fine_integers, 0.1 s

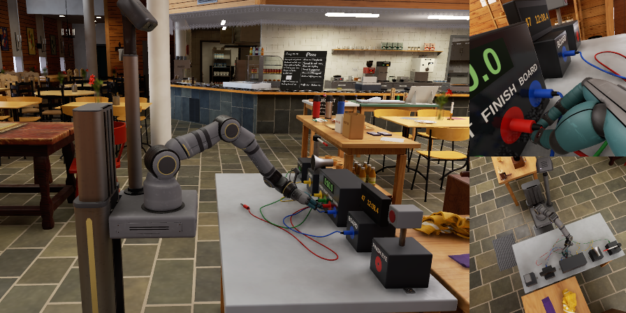R 649 97 43, 86 0 -51, 0 -100 0, 0, tips 12 32 104, 14 46 106, 5 37 58. Base. Camera 207 -1354 588, 7 97 -23, 100 -7 2
64883,9707,4309,27262,-15,15603,0,1225,3214,10448,1389,4597,10578,549,3693,5779,0,0,0

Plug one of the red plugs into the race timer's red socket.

64782,9709,4358,27243,-22,15637,0,1319,3095,10469,1382,4705,10591,553,3692,6012,3,-3,0
